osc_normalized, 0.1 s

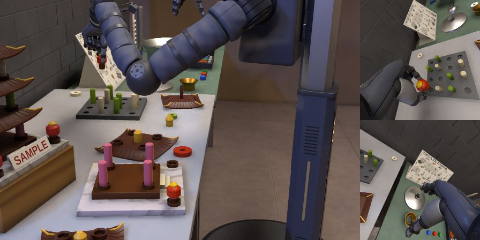R 438 -319 316, 0 0 -100, 100 5 0, 96, tips 15 -12 123, 21 106 124, 4 106 125, -13 107 122, -28 104 102. L 576 132 213, 1 0 -100, -72 70 -1, 14, tips 15 -27 124, 15 -67 125, 7 -44 64, -10 -41 58, -22 -41 52. Base. Camera -232 1452 540, 35 -87 -34, -93 -37 0

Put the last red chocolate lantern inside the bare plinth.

[0.000, 0.000, 0.000, 0.000, 0.000, 0.000, -1.00, 0.000, 0.000, 0.000, 0.000, 0.000, 0.000, 0.000, 0.000, 0.000, 0.000, 0.000, 0.000, 0.000, 0.000, 0.000, -0.101, 0.104, 0.023, -0.003, -0.001, -0.023, 1.00, 0.000, 0.000, 0.000, 0.000, 0.000, 0.000, 0.000, 0.000, 0.000, 0.000, 0.000, 0.000, 0.000, 0.000, 0.000, 0.000, 0.000, 0.000]
